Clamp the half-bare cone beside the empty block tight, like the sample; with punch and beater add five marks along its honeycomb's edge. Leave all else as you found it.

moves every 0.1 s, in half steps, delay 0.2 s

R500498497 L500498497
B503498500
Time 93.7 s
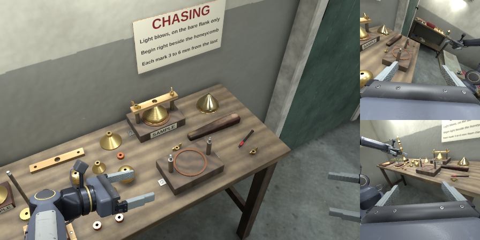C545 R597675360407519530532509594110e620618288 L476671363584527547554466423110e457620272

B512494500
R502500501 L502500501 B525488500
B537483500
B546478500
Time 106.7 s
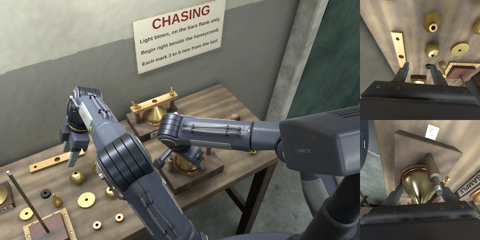C545 R508701406524592530423500564090e566628364 L411696400461590480545500411055e472624346

hold
R501490496 L491498518
R499480494500498500500 L474498548
R498464493 L464498566
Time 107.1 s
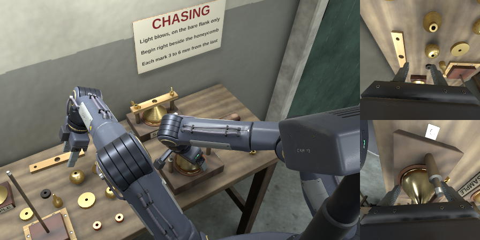C545 R508702407524592530423500564104e566628364 L411696400461590480545500411055e472624346

R501446493 L463498568
R509438495495482496500 L474498545
R520442501486460492500 L489498520
R531450507483446489500
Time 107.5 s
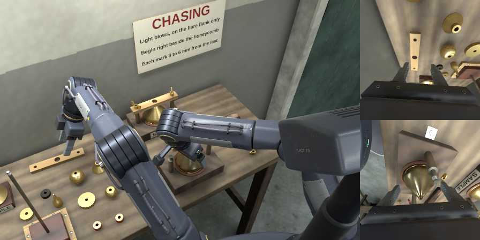C545 R508695405524592530422500563104e567627363 L404695413461590480545500411055e468631359

R537452509480440489500
R541458510479438488500
R542466511480440486500
R547474512482438488500
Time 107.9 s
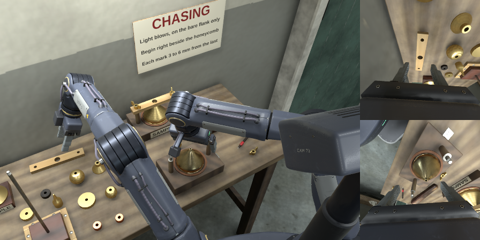C545 R513683407520594527405512530104e576624365 L402696416461590480545500411055e467633361

R550480515482438491500
R554488516483438492500
R556494517483436492496
R557498518483436492500
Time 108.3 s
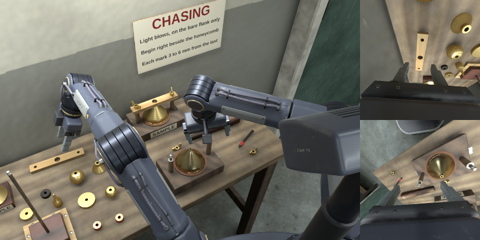C545 R523677410517596522404521482104e587621369 L402696416461590480545500411055e467633361

R557498518485438493474
R559498516485436493500
R559500516485436496460
R557502518487436497473
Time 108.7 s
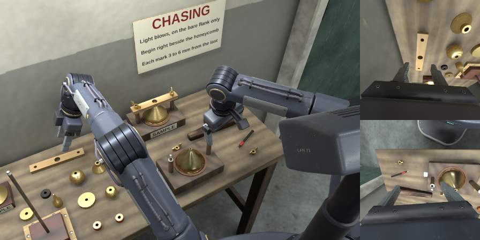C545 R535677414513598517425521438098e599619371 L402696416461590480545500411055e467633361

R554504516487436497475
R551512516487434497500
R546520514490436497500
R542530511491436498500
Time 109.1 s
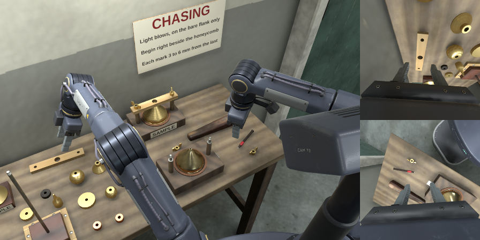C545 R547677418508599512464514408044e610619371 L402696416461590480545500411055e467633361

R538536510492436501500
R535542510490434502500
R532546508492434501500
R529548505493438502500
